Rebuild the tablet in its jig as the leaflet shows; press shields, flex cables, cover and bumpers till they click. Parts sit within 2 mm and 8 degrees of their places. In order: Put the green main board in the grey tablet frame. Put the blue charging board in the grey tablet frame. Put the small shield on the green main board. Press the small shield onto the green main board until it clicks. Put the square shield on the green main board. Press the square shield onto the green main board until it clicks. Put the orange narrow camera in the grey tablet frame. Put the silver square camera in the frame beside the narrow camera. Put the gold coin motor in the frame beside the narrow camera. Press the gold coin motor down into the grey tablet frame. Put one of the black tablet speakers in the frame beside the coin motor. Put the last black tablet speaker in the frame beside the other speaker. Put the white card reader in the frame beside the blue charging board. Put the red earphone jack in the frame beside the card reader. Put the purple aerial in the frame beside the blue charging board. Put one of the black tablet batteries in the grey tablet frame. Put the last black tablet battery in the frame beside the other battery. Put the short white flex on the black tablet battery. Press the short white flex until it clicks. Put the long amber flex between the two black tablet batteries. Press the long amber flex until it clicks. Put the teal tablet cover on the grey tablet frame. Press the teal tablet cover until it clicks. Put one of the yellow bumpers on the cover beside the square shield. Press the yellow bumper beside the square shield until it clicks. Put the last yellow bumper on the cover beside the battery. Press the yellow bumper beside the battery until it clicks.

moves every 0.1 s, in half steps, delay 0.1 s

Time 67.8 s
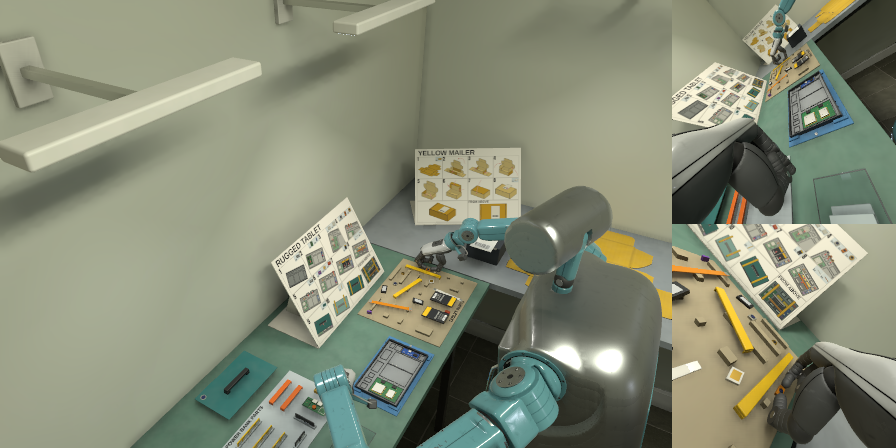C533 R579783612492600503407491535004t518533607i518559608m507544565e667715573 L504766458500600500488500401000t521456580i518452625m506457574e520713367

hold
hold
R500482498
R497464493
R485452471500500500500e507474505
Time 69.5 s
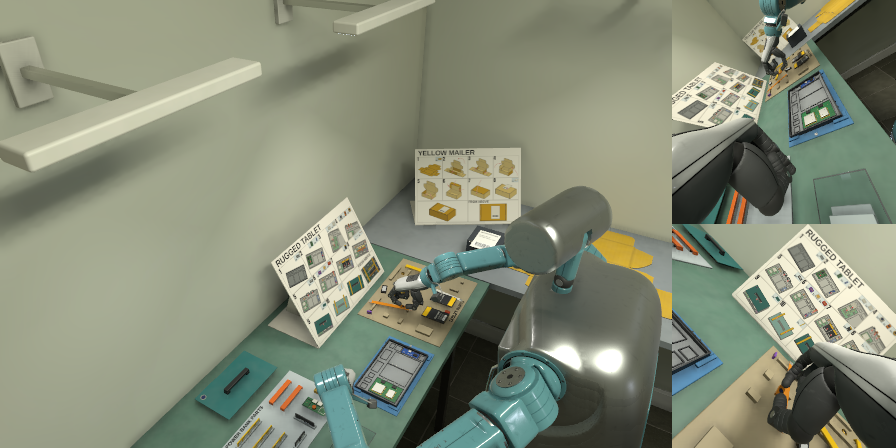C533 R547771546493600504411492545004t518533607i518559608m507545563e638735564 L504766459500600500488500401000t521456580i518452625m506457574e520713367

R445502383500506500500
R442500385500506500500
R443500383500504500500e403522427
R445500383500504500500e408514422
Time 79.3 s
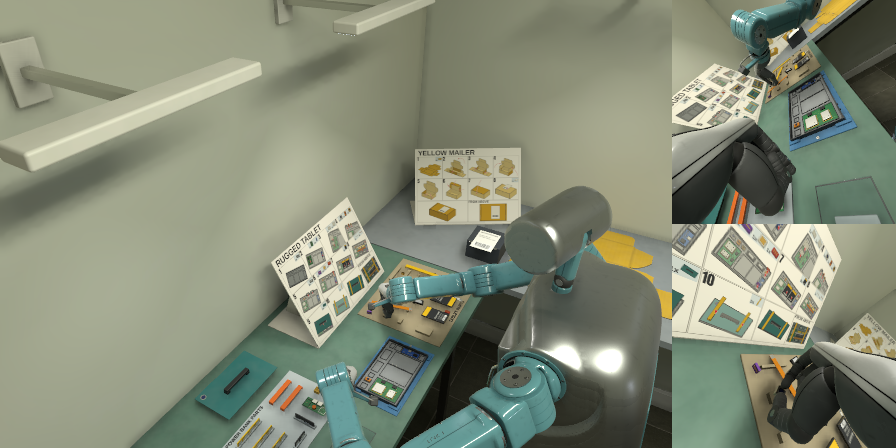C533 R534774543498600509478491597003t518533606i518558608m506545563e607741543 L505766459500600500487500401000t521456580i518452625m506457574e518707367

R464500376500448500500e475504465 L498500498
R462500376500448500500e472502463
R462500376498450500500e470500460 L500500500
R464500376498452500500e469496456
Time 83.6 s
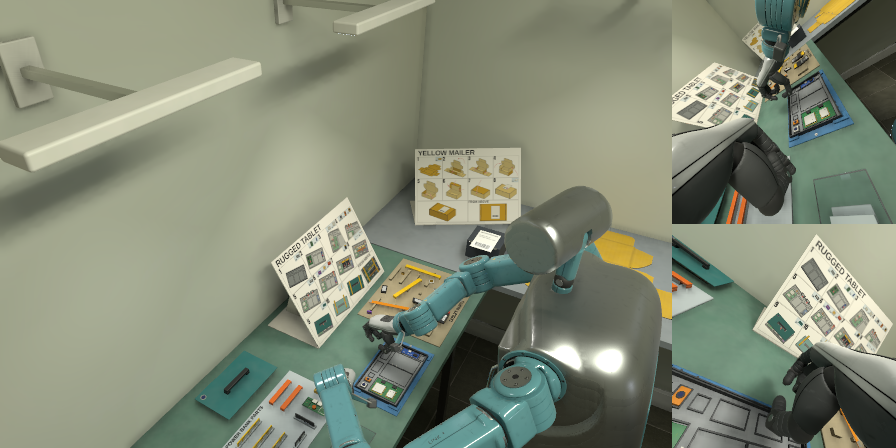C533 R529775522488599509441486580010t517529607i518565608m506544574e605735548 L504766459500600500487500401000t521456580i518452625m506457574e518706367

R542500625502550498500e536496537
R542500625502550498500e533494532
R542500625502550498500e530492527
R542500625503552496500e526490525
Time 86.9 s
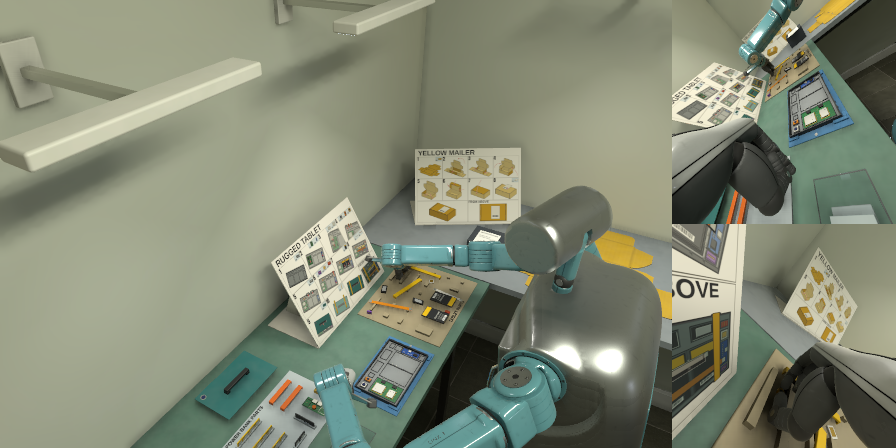C533 R557783607509598515552483584001t518534607i519556609m506544574e608727557 L504766459500600500487500401000t521456580i518452625m506457574e518706367

Rt500501498i500498497m500500499
Rt500502498i500497497m500500497
Rt500504498i501496498
Rt500504499m500500497
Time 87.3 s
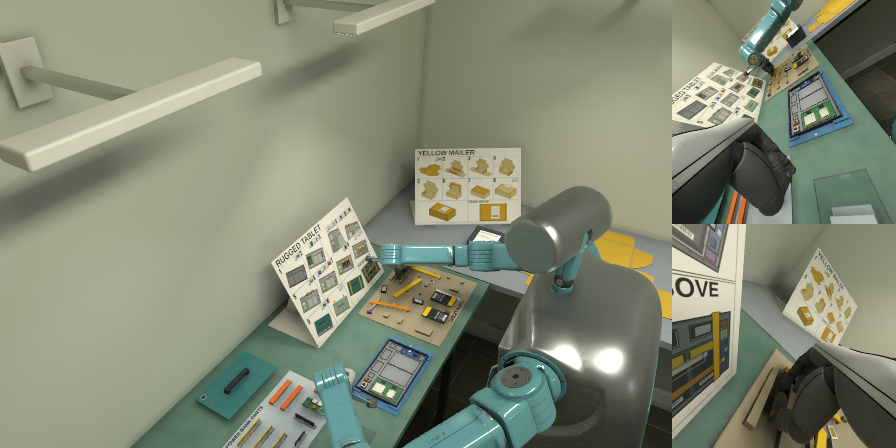C533 R557783606509598515552483584001t518534606i519556608m506544572e608727557 L504766459500600500487500401000t521456580i518452625m506457574e518707367

Rt500501499i501497499m500500497
Rm500500497
Rm500500497
hold
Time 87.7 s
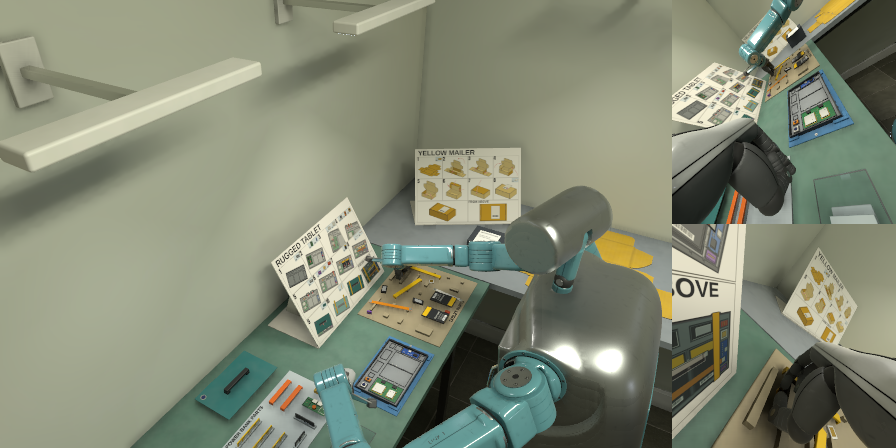C533 R557783606509598515552483584001t518534606i519556608m506544568e608727557 L504766459500600500487500401000t521456580i518452625m506457574e518706367

R500498500
R500482498
R499464494500496500500
R493456481500482500500
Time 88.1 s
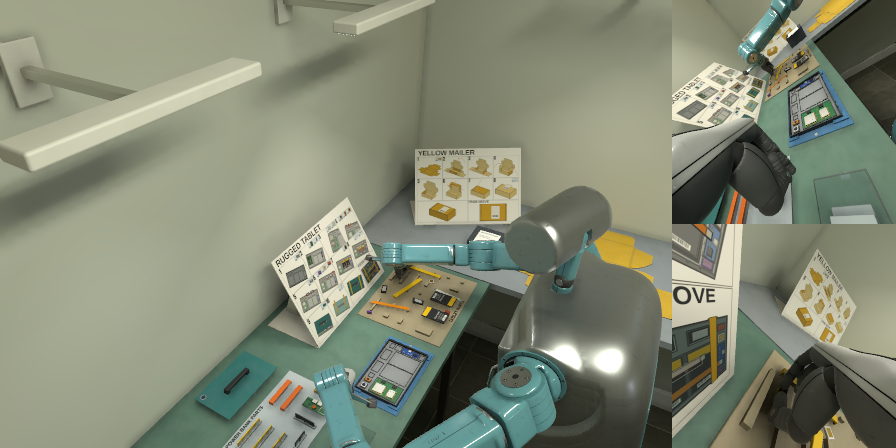C533 R557779606509598515551483584001t518534606i519556608m506544567e610727558 L504766459500600500487500401000t521456580i518452625m506457574e518706367

R488462463500468500500
R483472442500458500500e543502523
R481480430500452500500t500502500i500496498m500500499
R479486421498446498500t500502499m500500498
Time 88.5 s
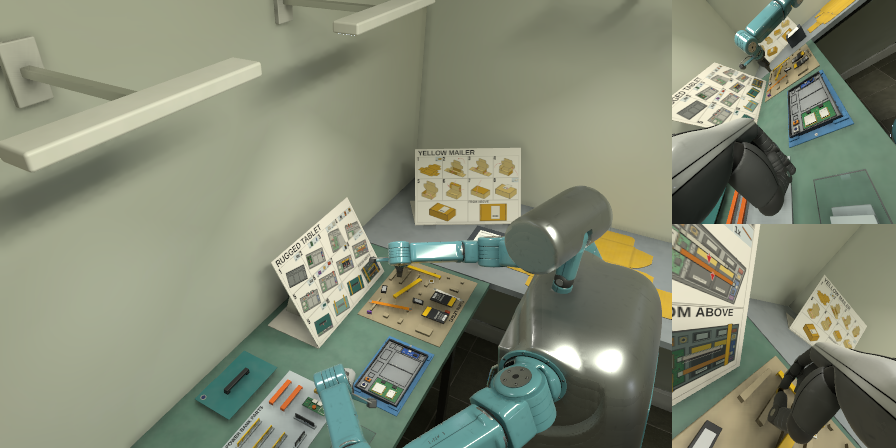C533 R553773595504598517526482595001t518534606i519556608m506544567e618727563 L504766459500600500487500401000t521456580i518452625m506457574e518706367

R476492417498442498500t500503499i500495497
R474496414498438500500t500504498i501495497m500501498
R476498415498436500500t500505498m500501498e528500513
R476498415500434500500t500505497m500501498e526494513
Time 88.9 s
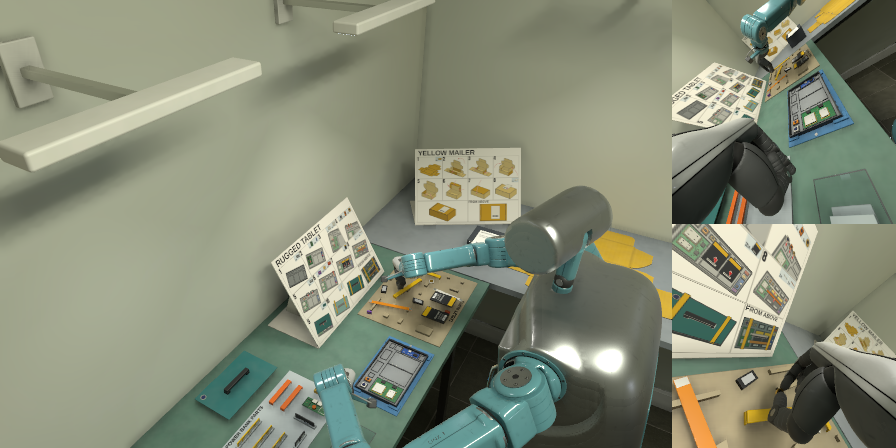C533 R548771577497598517482483597001t518534607i519556608m506545565e624728565 L504766459500600500487500401000t521456580i518452625m506457574e518707367

R476500415500432500500t500506497i501493497e524494512
R476500417498430502500m500500499
R476500417498428502500
R474500416498428500500
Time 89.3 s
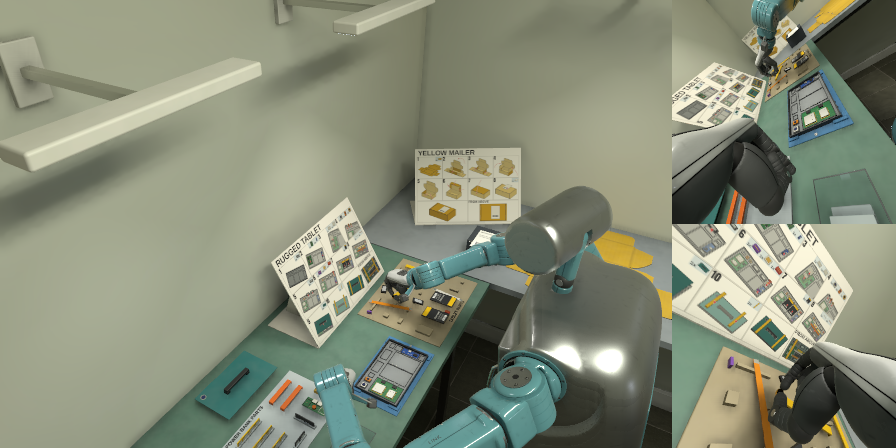C533 R542771559489598514437482575001t518534607i519555608m506545563e629727567 L504766459500600500487500401000t521456580i518452625m506457574e518707367

R474500416498428500500
R474500416498426500500e504482511
R475500419498426500500e498480510
R473500418498426502500e489480506
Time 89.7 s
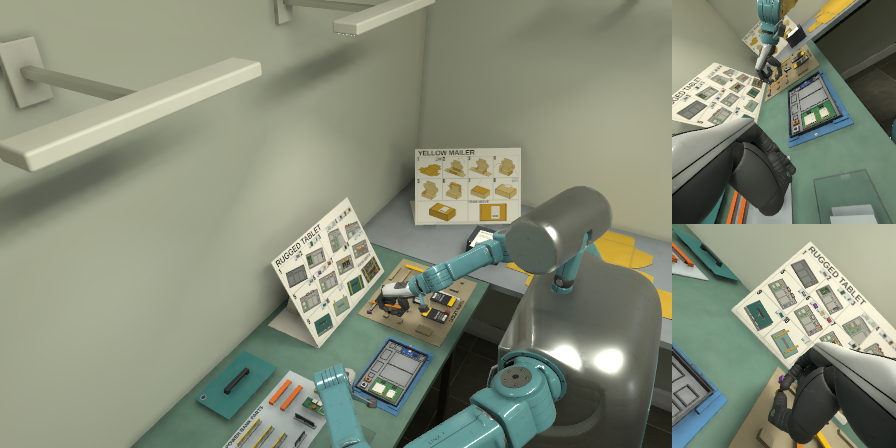C533 R537771541485599506407483533001t518534607i519555608m506545563e630725569 L504766459500600500487500401000t521456580i518452625m506457574e518706367

R473500418498428502500e479480505
R473500418498430500500e467476501
R471498418498430500500e454472496
R472498416498432502500e445468491
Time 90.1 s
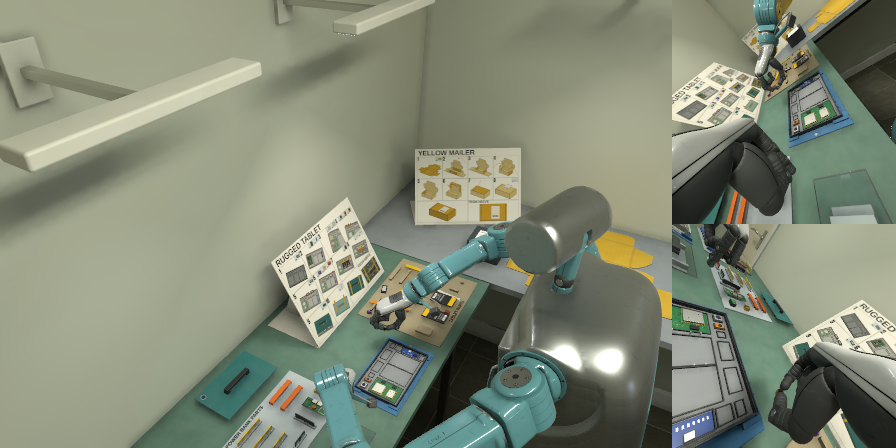C533 R531771523484599497403483482001t518534607i519555608m506545563e623720569 L504766459500600500487500401000t521456580i518452625m506457574e518706367

R471502418500436500500
R471504420500438500500
R473506422500440500500
R475510429498444500500t500505498i501494497
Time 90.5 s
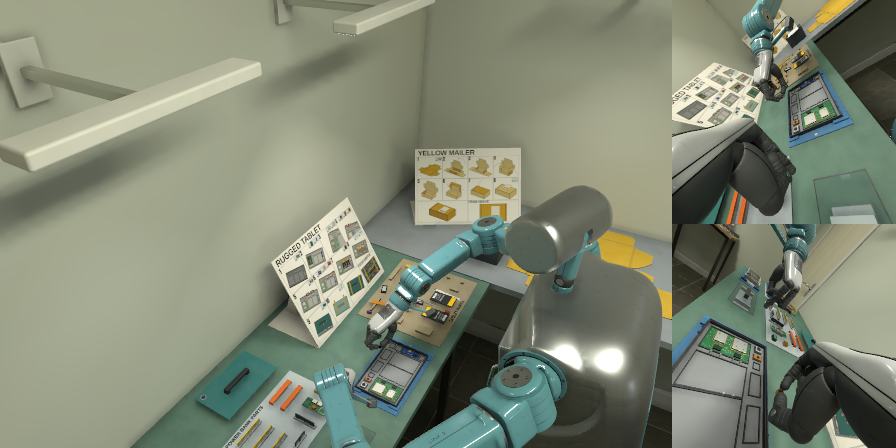C533 R526772506487599490421484441001t518534607i519555608m506545563e609713564 L504766459500600500487500401000t521456580i518452625m506457574e518706367

R478514436498448500500i501495497
R484520449500454500500t501504498
R490526462500462502500t501505498
R495528479498476502500t501506497
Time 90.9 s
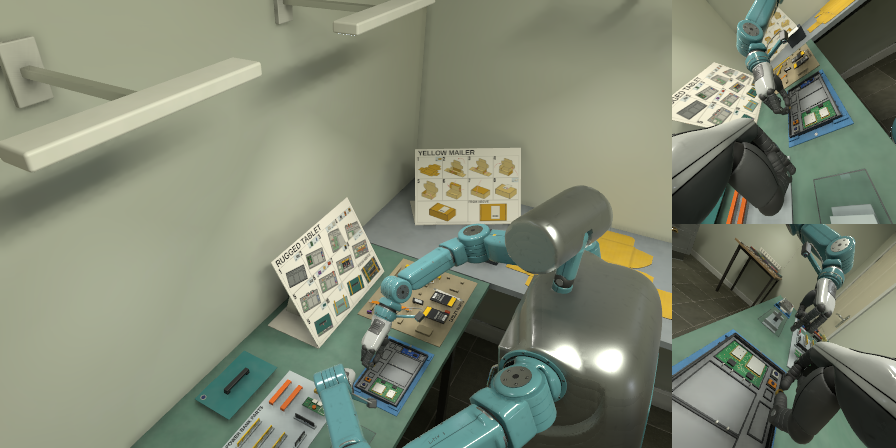C533 R522776495491599486444483419001t518534607i519555608m506545563e599718555 L504766459500600499487500401000t521456580i518452625m506457574e518706368

R499530492i501494496
R500520498i501495497
Rt501504498i501496498
Rt500503498i500497498m500500501
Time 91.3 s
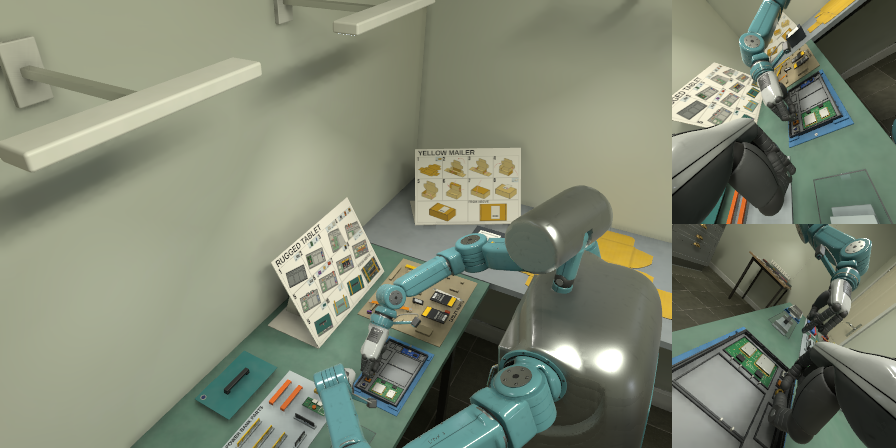C533 R522780494491598485448482417001t518534607i519555608m506545563e599721553 L504766459500600500487500401000t521456580i518452625m506457574e518706367

Rm500499502
Ri501497498m500499503
R498500502504500499500t500502499
R494502501509500495500m500500502
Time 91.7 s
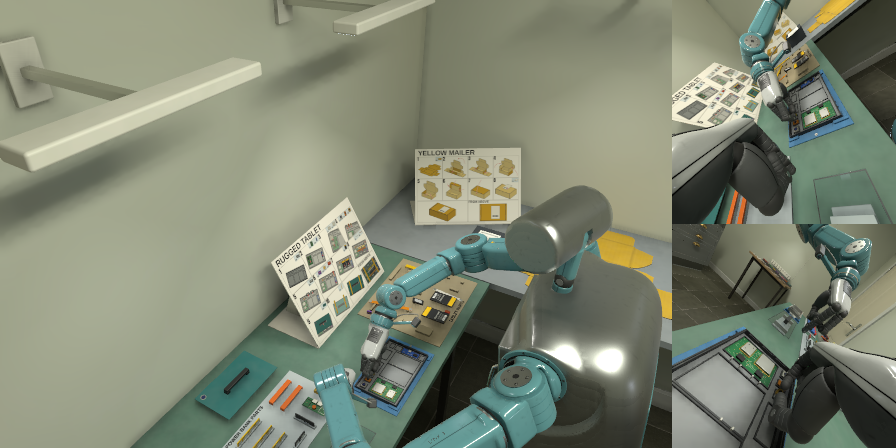C533 R522781494491599486448483416001t518534607i519555608m506544566e598721553 L504766459500600500487500401000t521456580i518452625m506457574e518706367

R494504499509500495500m500500502
R496506499509500497500
R500506500t500501499i500499499
R500504500502500498500t500500499i500500501m500500499
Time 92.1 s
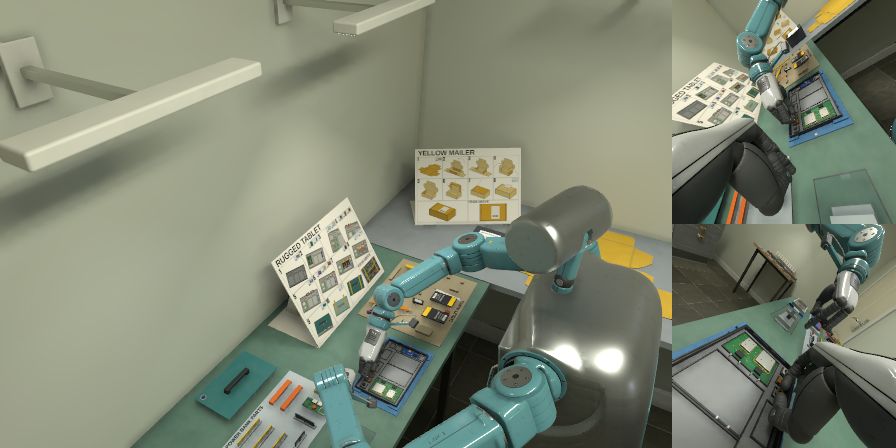C533 R521782494494599491447489416001t518534607i519555608m506544567e596719551 L504766459500600500487500401000t521456580i518452625m506457574e518706367

Rt500499500i500501500
R500500500t500498500i500502500
Rt500497500i500503499
Rt500495500i499507500m500500503
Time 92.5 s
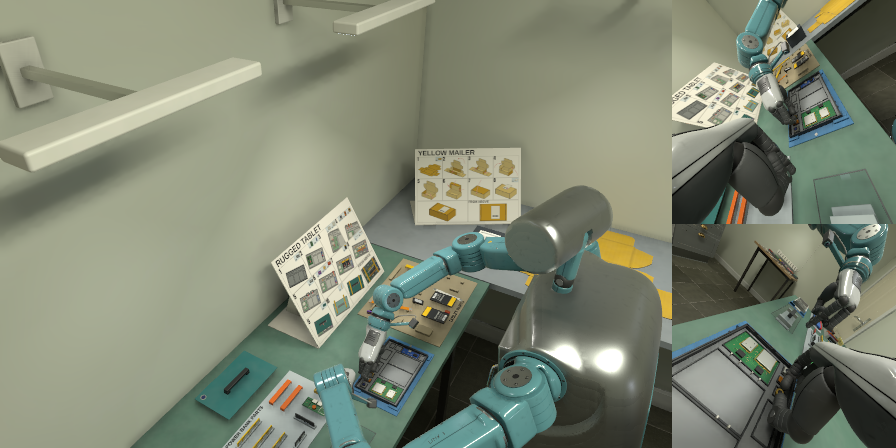C533 R521782494494600492447490416003t518532607i519557608m506544566e596719551 L504766459500600500487500401000t521456580i518452625m506457574e518706367

Rt500498500i499506500m500500505
Rm500500506
Rt500501500m500500505
Rt500501500
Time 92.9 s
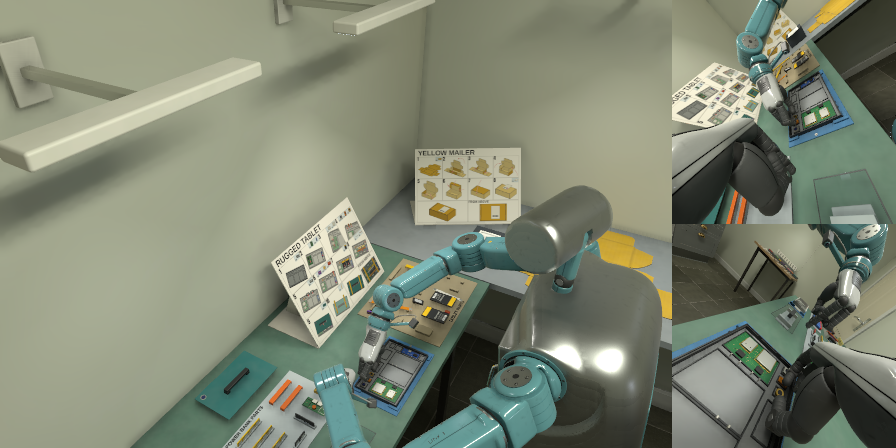C533 R521782494494599492447490416008t518530607i518563608m506544572e596719551 L504766459500600500487500401000t521456580i518452625m506457574e518706367

hold
Rm500500501
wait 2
R503478505500502500500t499495500i499505499 L509502520
R510458516500504500500t498489500i498511500 L521506542502500500500
R525456547499516504500t498488501i498512500e537464555 L533510566510500500500
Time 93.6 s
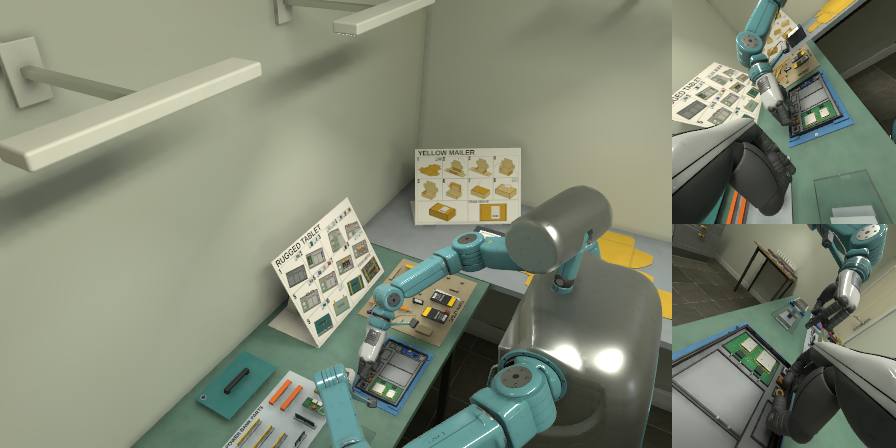C533 R521779495494599492446490416011t517528607i518565608m506543574e597717553 L506766461500600500487500401000t521456580i518452625m506457574e517708370

R544468578497530506500t499492500e570464577 L543514582519500497500
R560480603497540506500 L551518596525500496500
R568488613497546506500 L552520600527500498500e493540556
R569496617499550508500 L546524589525500498500
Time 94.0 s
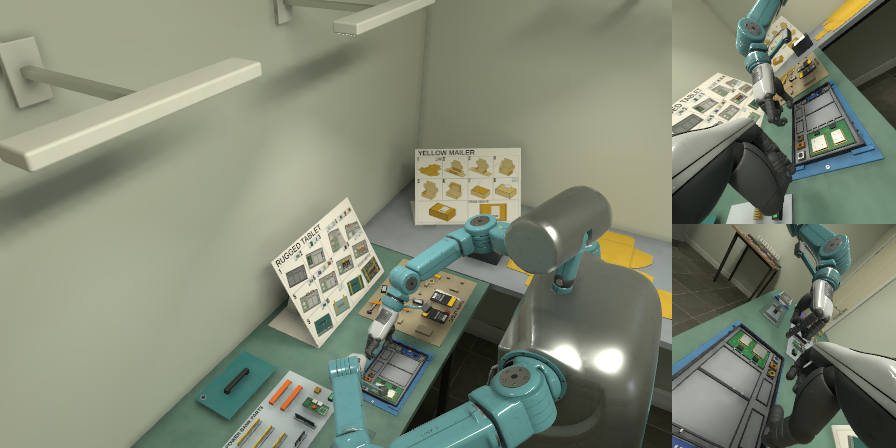C533 R531773512488599493429487431026t516518607i516576608m506543574e616710570 L515770480502599513487513402000t521456580i518452625m506457574e515715381

R569500619498552510500 L535524569523500498500
R569500619500554510500 L523526542
R569500617501554508500 L512526522
R567502617503554509500 L504522511502500500500
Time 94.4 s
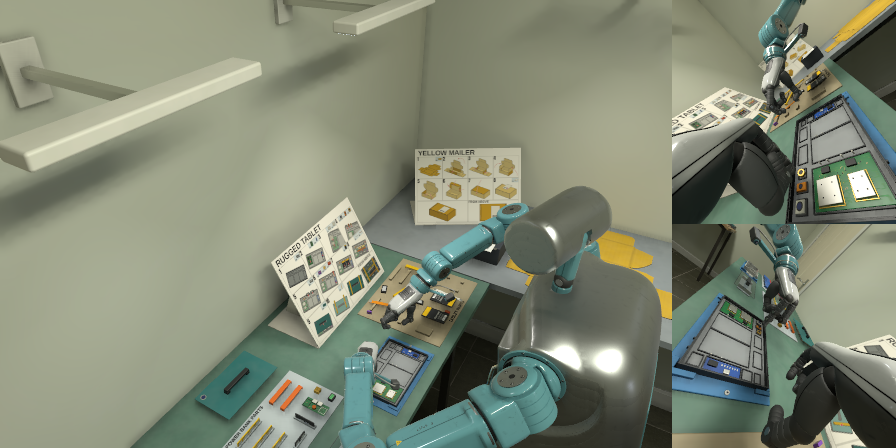C533 R545772537479598498410480462026t516518607i516576608m506543574e643711577 L522775493503597525487525404000t521456580i518452625m506457574e515722388

R566504617503554509500 L500516502
R561506608505552507500 L498510500
R553508594505548507500 L500508498
R541514572505542507500 L500508500
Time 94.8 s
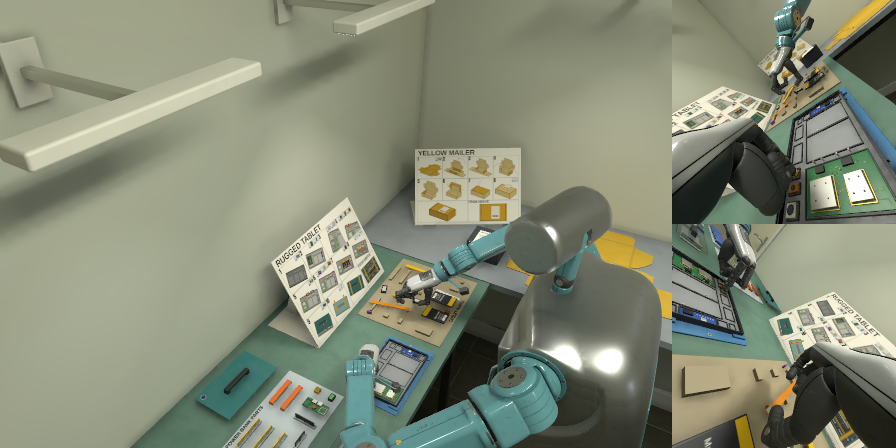C533 R559773561475596509403475497026t516518607i516576608m506543574e663711575 L522778494503597526488526404000t521456580i518452625m506457574e516723388

R528518551503536505500 L500510498
R514512527502522502500 L500512498i499500500
L498514498
L498518498
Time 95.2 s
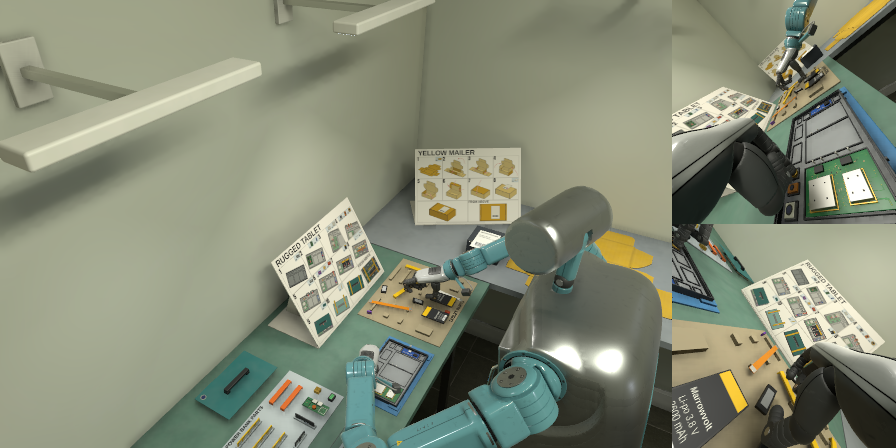C533 R564775570475595516406472517026t516518607i516576608m506543574e666712574 L522778494503596527487527405000t521456580i517453624m506457574e516723388

L499520496
L499520496i499498501
hold
R500500502
Li499497501
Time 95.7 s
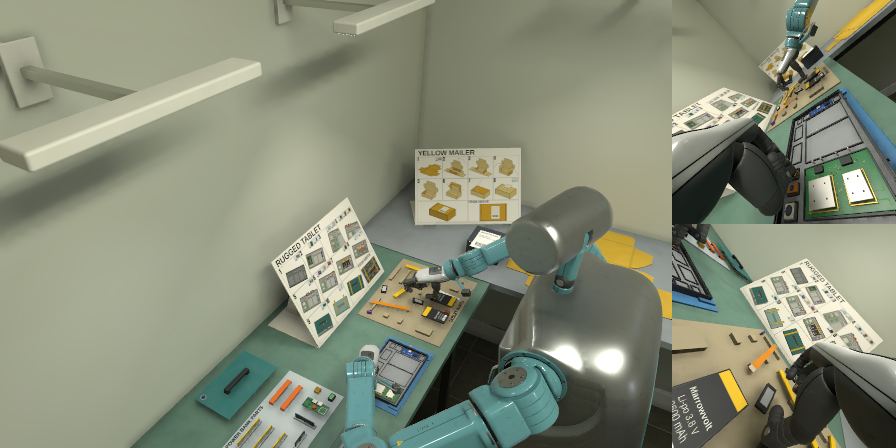C533 R564775570475595516405472517026t516518607i516576608m506543574e666713574 L522778494503596527487528405000t521456580i517454624m506457574e516723388

hold
hold
Li499497501
R496502501
Li499496501
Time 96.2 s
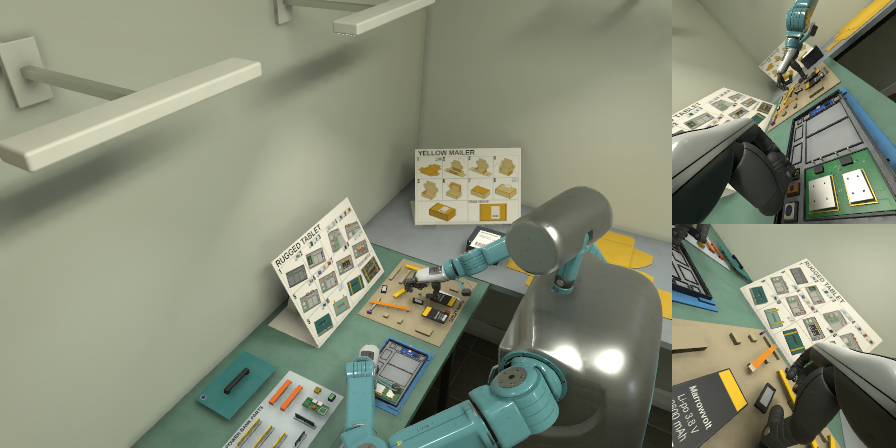C533 R564775570475595516405472517026t516518607i516576608m506543574e666713574 L522778494503596527487528405000t521456580i517453624m506457574e516723388

hold
R500500502
Li499495502
hold
R498496500502496500500t500498500i500501499 L499508496
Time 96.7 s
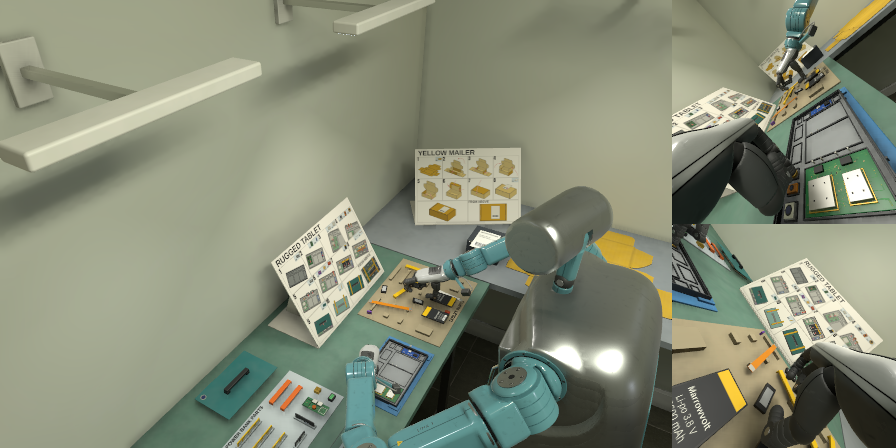C533 R564775570475595516405472517026t516518607i516576608m506543574e666713574 L522778494503596527487528405000t521456580i517453624m506457574e516723388

R498486502502490498500 L499486496
R498484500503478496500i500501500 L490462484492500501500i499496501
R496490497503462494500 L478440462488500502500i500501500
R494496497503456492500t500502500i500499500 L470448438483500503500i500503499
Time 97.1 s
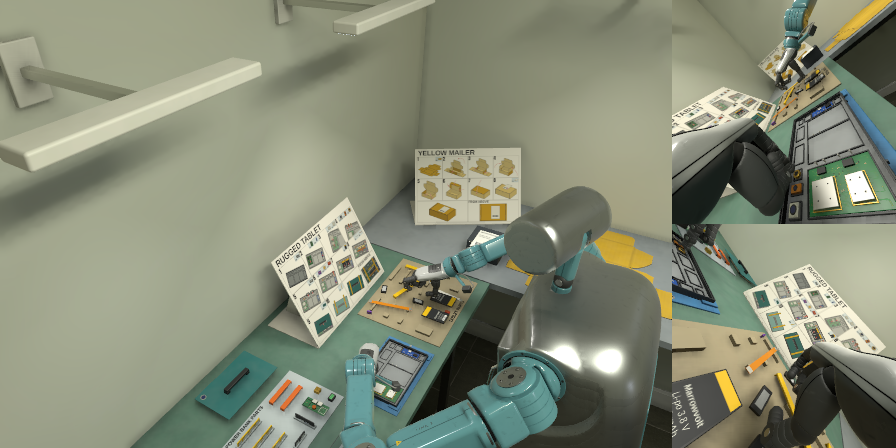C533 R564773570475596515404474505028t516516607i516577607m506543574e666709575 L521773491503597523487524404000t521456580i517448626m506457574e515719385

R494498497505458495500t500503499i500497499m500500498e478462512 L467468432484500501500i501504499
R494500497505462495500t500501500i500499500m499500500 L465484431484500501500
R494500499505464495500m500500501 L465490433484500501500
R494502499505464497500t501504500i501496500m500500501 L470494440486500502500
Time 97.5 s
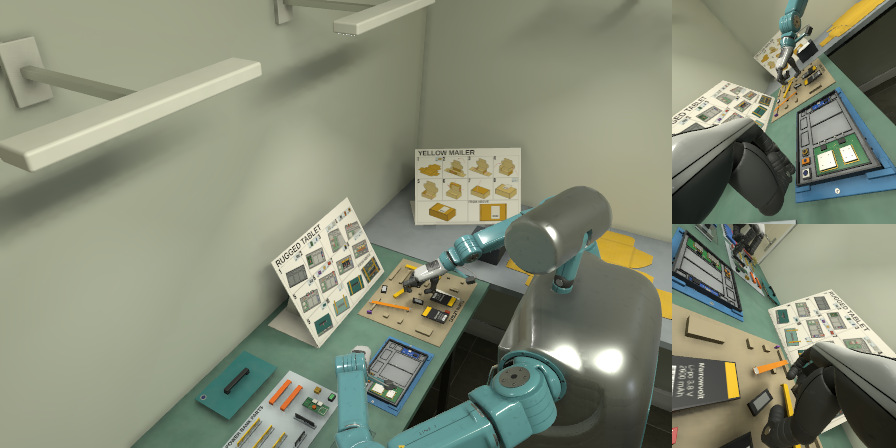C533 R562773569475596511405478476026t516518606i516575607m506543573e661701577 L513767477501599512487512402000t521456580i517452625m506457574e515711376

R496502499505464497500i501495500e481500503 L474498449488500502500
R496502497505464497500 L475500453488500500500
R497502495507458497500t500503500i500495500 L475500453490500500500
R495504495511444498500 L476500451492500501500e509480473
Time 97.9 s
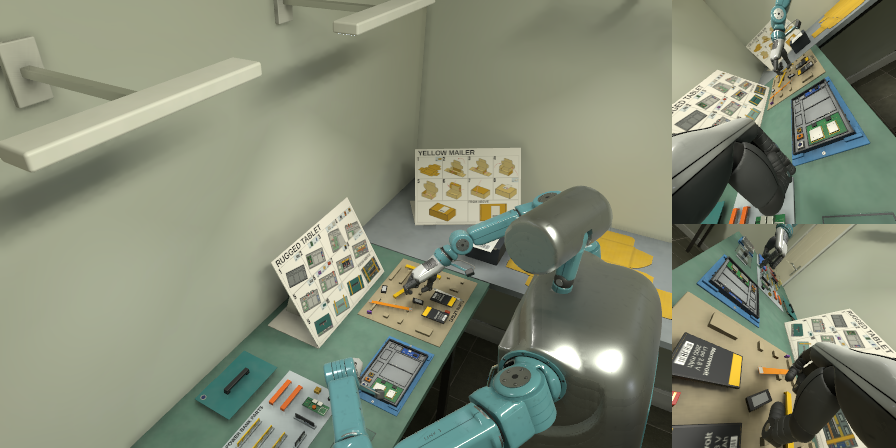C533 R562773569475597508414482452020t517522606i517571607m506544574e658703578 L508766465500600503487503401000t521456580i518452625m506457574e517708370

R495506495511434498500t500499500i500497500 L481500458
R496506497510432500500t500499500i500498500m500500499 L490500478
R498506500510436502500m500500501
R500508500510440502500t500504500m500500501
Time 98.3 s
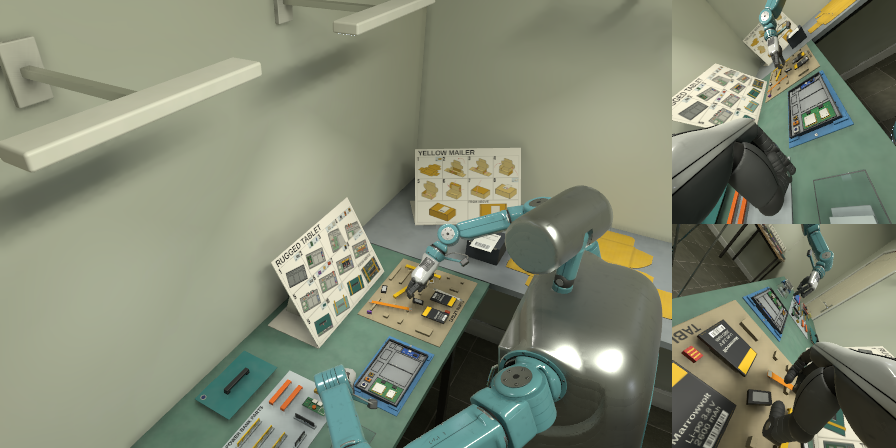C533 R561774568473596503444487418018t517522606i517567607m506543574e649707577 L505766458500600500487500401000t521456580i518452625m506457574e518706367

R500508500510444502500t500501500i500499500m500500501
R500506500510450502500t500502499i500497499m500500497
R500504500508464501500t501502500i500500501m500500499
R500502502504482501500t500502500i500499500m500500499
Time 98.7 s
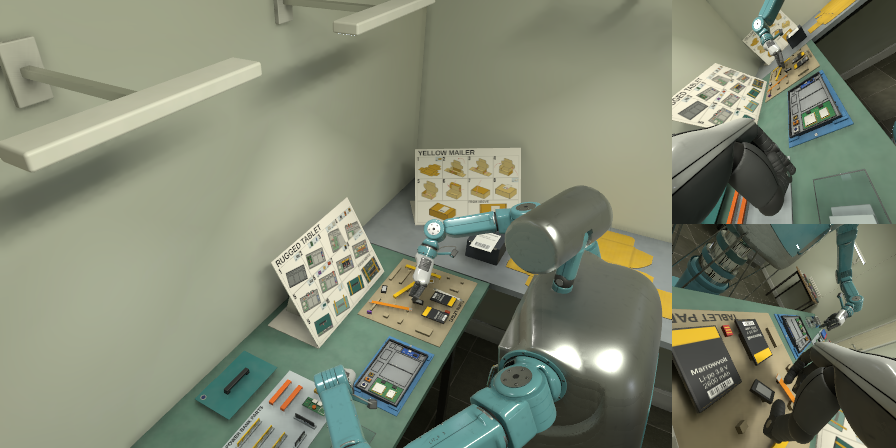C533 R560775568471596499480493402015t517525606i517566607m506543573e640710576 L505766459500600500487500401000t521456580i518452625m506457574e518706367

R500502502i500502500m500500502
Rt500501500i500501500
hold
hold
hold
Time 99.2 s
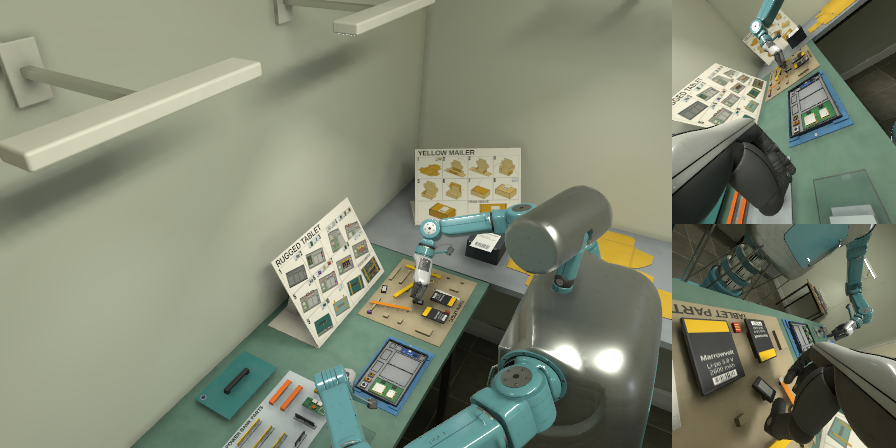C533 R560776568471596498484494401013t517527606i517567608m506543575e639710576 L505766459500600500487500401000t521456580i518452625m506457574e518706367

hold
R502500500
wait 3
R511510496
R521520493
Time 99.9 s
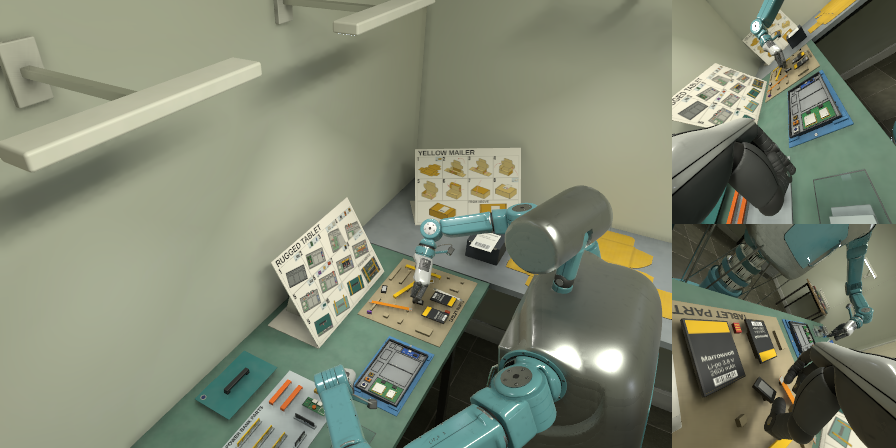C533 R561776568471596498484494401013t517527606i517567608m506543575e640710576 L505766459500600500487500401000t521456580i518452625m506457574e518706367

R517526497
R502526498498498500500
R494518499
R498508500500500498500
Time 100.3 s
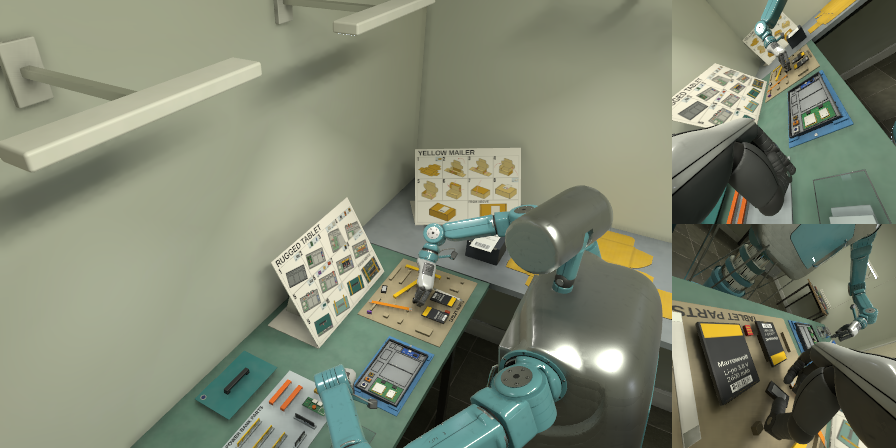C533 R563781567471596497485493401013t517527606i517567608m506543575e640712576 L505766459500600500487500401000t521456580i518452625m506457574e518706367

R500500500
Rt500503500i500497500 L500500500
Rt500505500i500495500
hold
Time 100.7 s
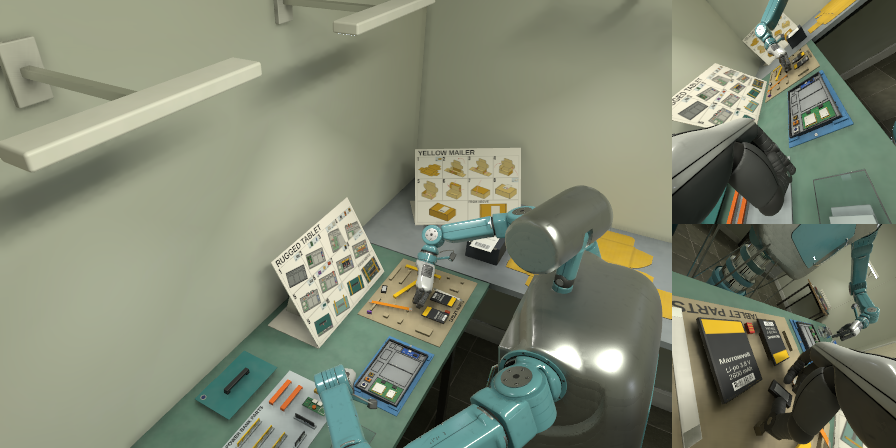C533 R563781567472596498485493401011t517528606i517566608m506543575e640712576 L505766459500600500487500401000t521456580i518452625m506457574e518706367

Ri501495500
Ri501495500
Rt501501500i501495500
Rt500498500i500499499
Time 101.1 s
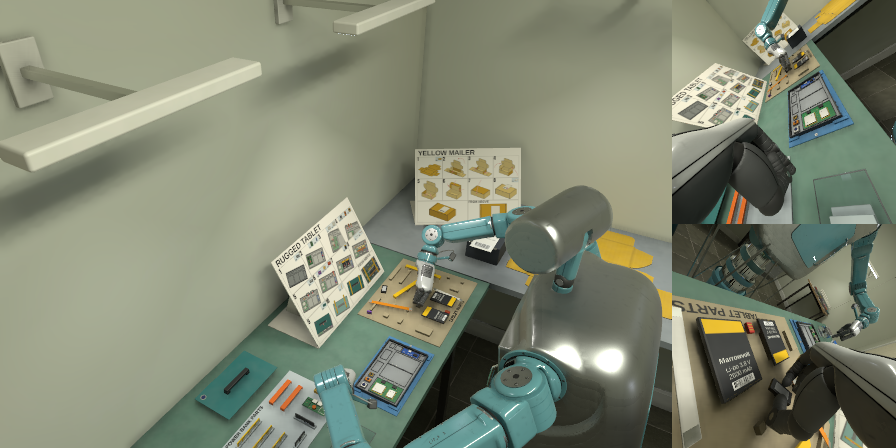C533 R563781567472596498485493401005t517531606i518561608m506543575e640712576 L505766459500600500487500401000t521456580i518452625m506457574e518706367

Rt500501499i500498498m500500498
Rt500504498i500496497m500500497
Rt501505498
Rt501506498i501494498m500500497
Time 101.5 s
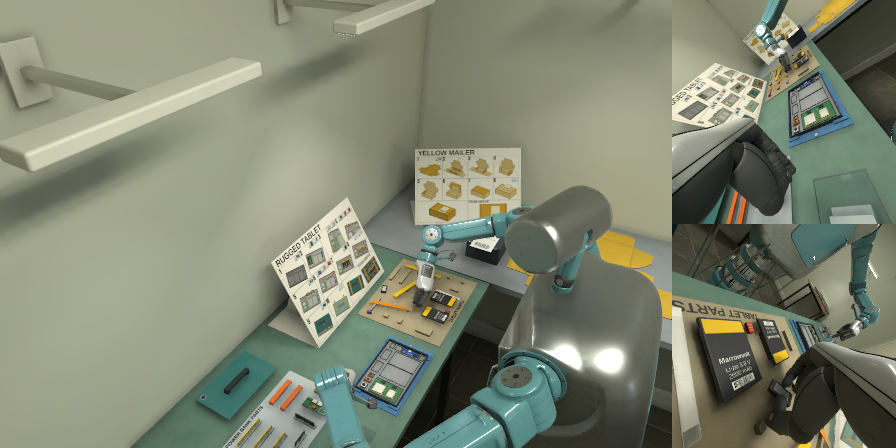C533 R563781567472596498485493401005t517531606i518560608m506543572e640712576 L505766459500600500487500401000t521456580i518452625m506457574e518706367

Rm500500497
Rt500505497m500500497
Rm500500497
hold
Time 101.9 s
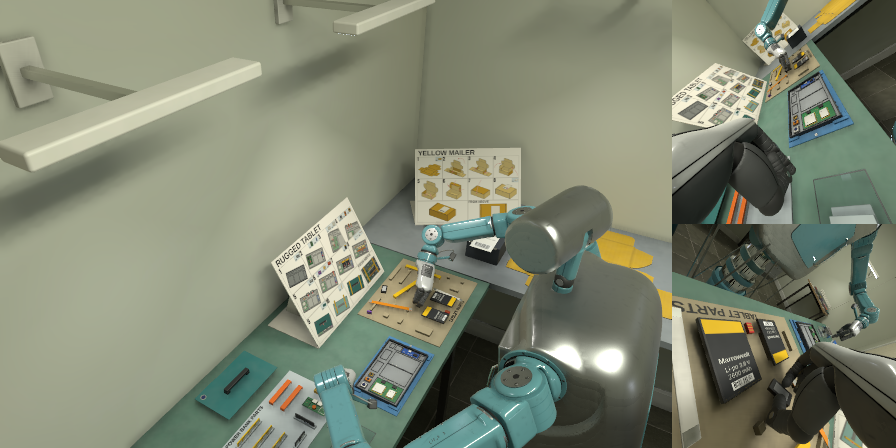C533 R563781567472596498485493401005t518531607i518560608m506543569e640712576 L505766459500600500487500401000t521456580i518452625m506457574e518706367

Rm500500497
L504502511
Rm500500497 L513504529
L526508553504500499500
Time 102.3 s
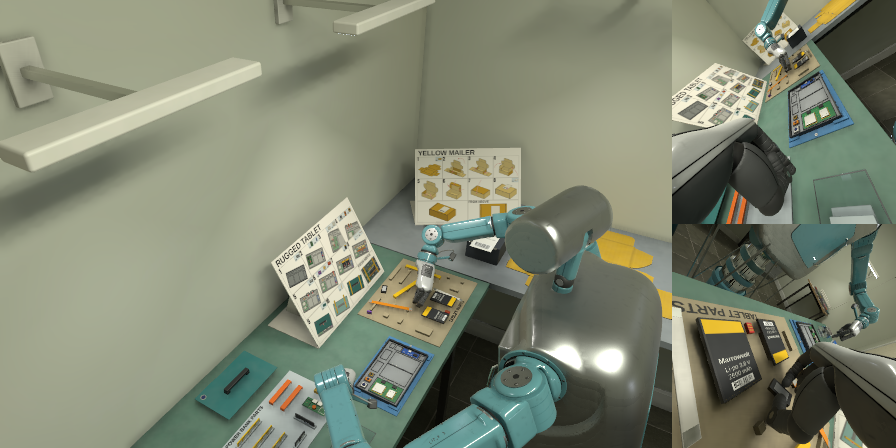C533 R563781567472596498485493401005t518532607i518560608m506543566e640712576 L505766460500600500487500401000t521456580i518452625m506457574e517707369

L538512575514500498500
Rm500501498 L546516591521500497500
L550520600525502498500
L549522595527500498500e495540554
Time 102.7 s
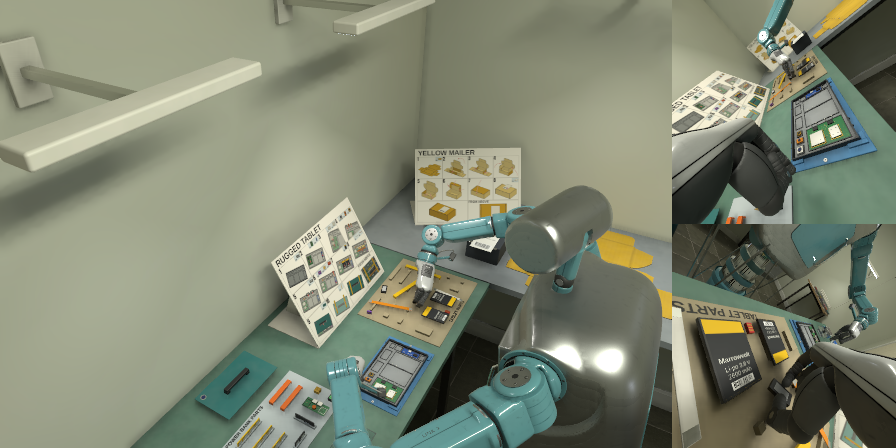C533 R563781567472596498485493401005t518532607i518561608m506544564e640712576 L513769477502599510487511401000t521456580i518452625m506457574e515714379

L541526580525500498500
L529528556517500497500
L517528533508500499500
L508524515
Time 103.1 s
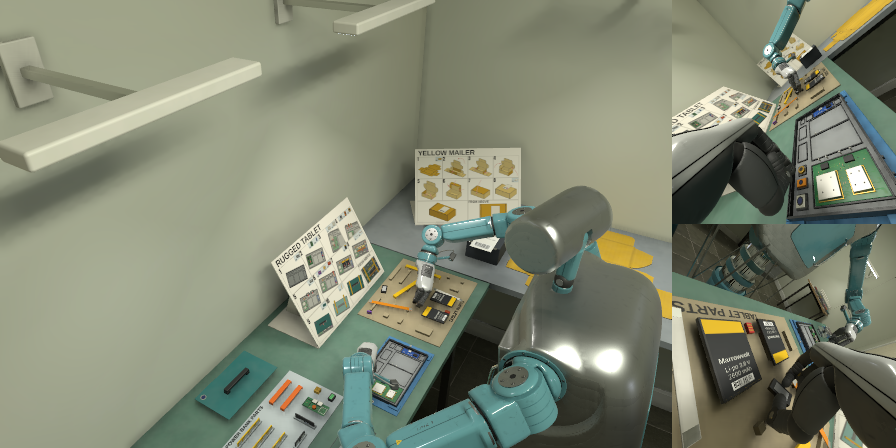C533 R563781567472596498485493401005t518532607i518561608m506544563e640712576 L521774492504597524487525404000t521456580i518452625m506457574e515721387

L501516504
L500512500
L500510500
L500508500
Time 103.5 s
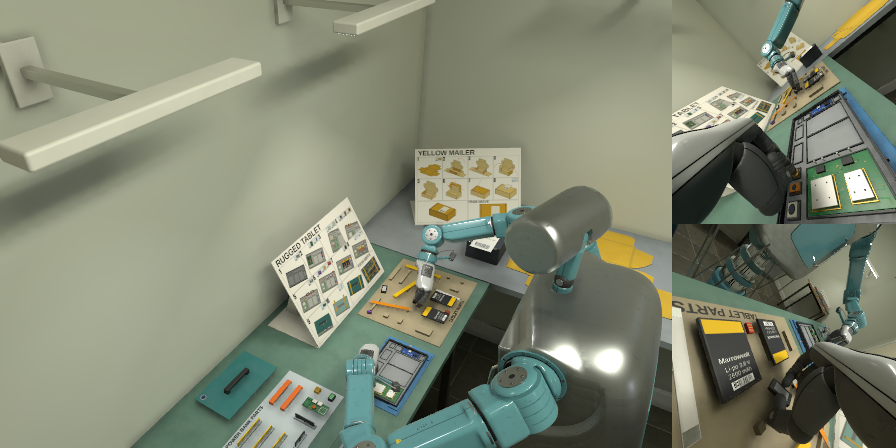C533 R563781567472596498485493401005t518532607i518561608m506544563e640712576 L522778493503597525487525404000t521456580i518452625m506457574e516723388

L500508500
L500512498
L500514498i499499500
L499518496
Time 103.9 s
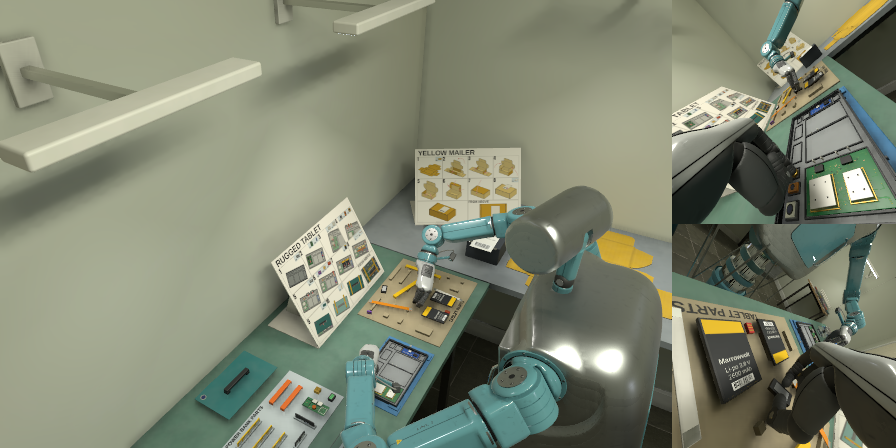C533 R563781567472596498485493401005t518532607i518561608m506544563e640712576 L522778494503597526487526404000t521456580i518453624m506457574e516723388

L499520496
L499520496
Li499497501
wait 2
L499498496i499496501
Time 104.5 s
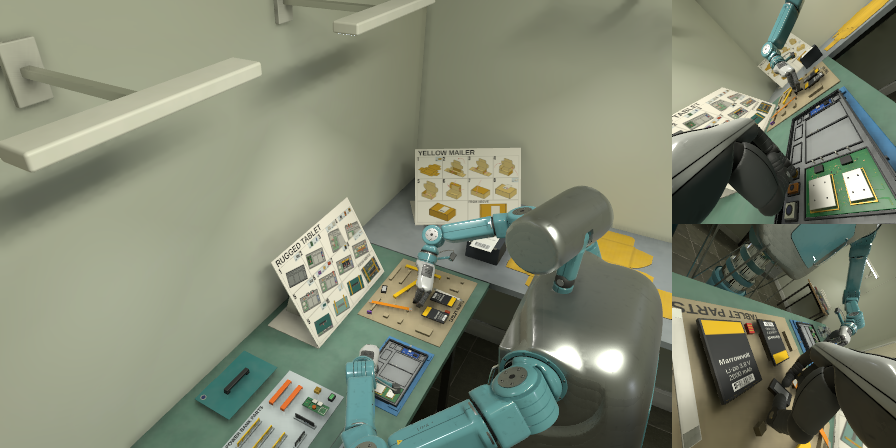C533 R563781567472596498485493401005t518532607i518561608m506544563e640712576 L522778494503596527487527405000t521456580i518454624m506457574e516723388

L497476491494500499500
L484450473490500500500i499496501
L471440444483500503500i499498501
L455452415479500503500i500498501
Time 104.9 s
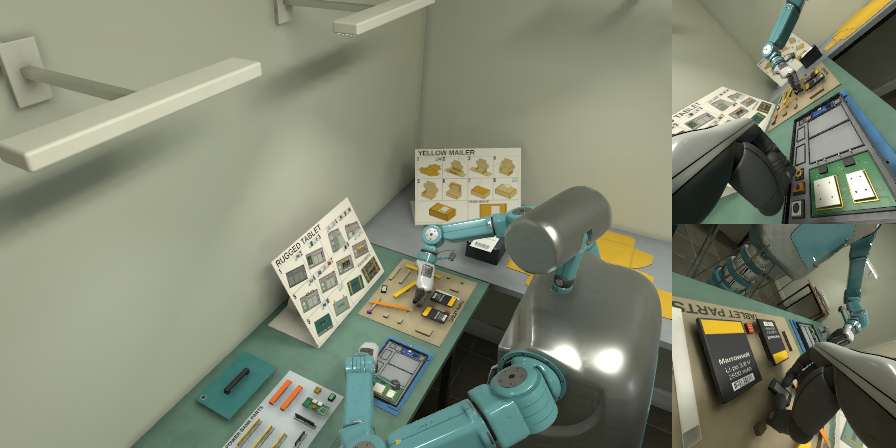C533 R563781567472596498485493401005t518532606i518561608m506544563e640712576 L520771489503598521487521403000t521456580i517453624m506457574e514717384

L448472398477500502500i500499500
L449486396477500502500
L453494407477500502500
L462498427484500501500
